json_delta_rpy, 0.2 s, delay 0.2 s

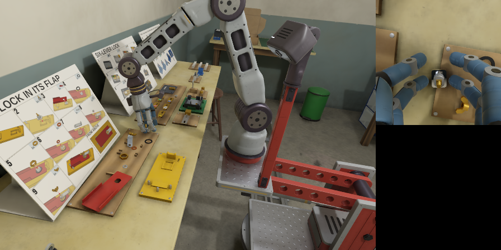R 711 113 32, -27 -6 -96, -20 98 0, 30, tips 18 -23 146, 18 23 146, -18 23 146, -18 -23 146. Base. Camera 440 942 539, 12 -86 -49, -98 -19 8

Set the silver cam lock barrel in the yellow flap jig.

{"arm": {"grip": 0.06, "thumb": {"thumb_x": 0.0, "thumb_y": 3.5, "thumb_z": 0.0}, "index": {"index_x": 0.0, "index_y": -3.3, "index_z": 0.0}, "middle": {"middle_x": 0.0, "middle_y": -3.3, "middle_z": 0.0}, "ring": {"ring_x": 0.0, "ring_y": 3.3, "ring_z": 0.0}}}
